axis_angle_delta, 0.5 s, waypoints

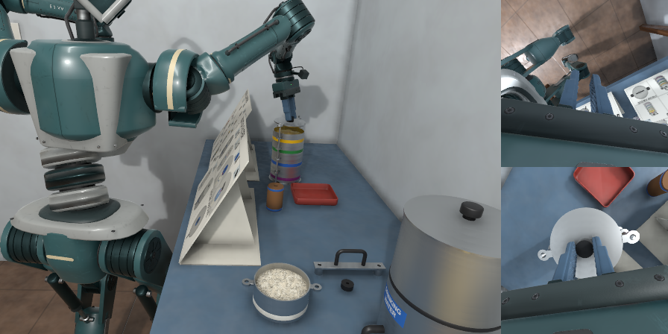R 450 -467 240, -11 -24 -96, -90 44 -1, 25. L 281 110 321, -1 0 -100, 80 -59 -1, 18. Base. Camera -739 -478 521, 92 11 -38, 14 -99 5

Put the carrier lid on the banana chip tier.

right position: 0.1 -0.1 -3.0; rotation: -0.95 -0.31 0.04 0.4; gripper: 1.2
left position: 0.0 0.0 0.0
base: 0.0 0.0 0.0
